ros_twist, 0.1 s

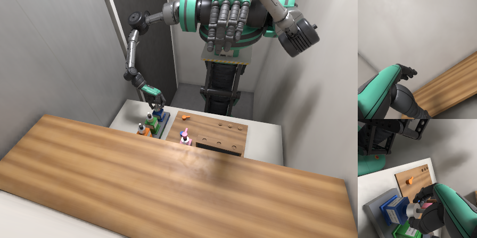R 389 -318 122, 44 16 -88, -34 94 0, 31, tips 15 24 124, 24 70 125, 6 69 125, -10 43 56, -22 42 51. L 582 2 624, 50 0 -87, -87 0 -50, 96, tips 15 12 123, 21 -106 124, 4 -106 125, -13 -107 122, -28 -104 102. Base. Camera 980 46 855, -57 -23 -78, -28 96 -8

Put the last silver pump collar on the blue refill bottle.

right_twist: {linear: {x: 0.000, y: 0.000, z: 0.000}, angular: {x: 0.00, y: 0.00, z: 0.00}}
right_gripper: {position: 0.033}
right_thumb: {thumb_x: 0.003, thumb_y: -0.010, thumb_z: 0.001}
right_index: {index_x: 0.000, index_y: 0.000, index_z: 0.000}
right_middle: {middle_x: 0.000, middle_y: 0.000, middle_z: 0.000}
right_ring: {ring_x: 0.000, ring_y: 0.000, ring_z: 0.000}
right_little: {little_x: 0.000, little_y: 0.000, little_z: 0.000}
left_twist: {linear: {x: 0.000, y: 0.000, z: 0.000}, angular: {x: 0.00, y: 0.00, z: 0.00}}
left_gripper: {position: 0.096}
left_thumb: {thumb_x: 0.000, thumb_y: 0.000, thumb_z: 0.000}
left_index: {index_x: 0.000, index_y: 0.000, index_z: 0.000}
left_middle: {middle_x: 0.000, middle_y: 0.000, middle_z: 0.000}
left_ring: {ring_x: 0.000, ring_y: 0.000, ring_z: 0.000}
left_little: {little_x: 0.000, little_y: 0.000, little_z: 0.000}
cmd_vel: {linear: {x: 0.000, y: 0.000}, angular: {z: 0.00}}
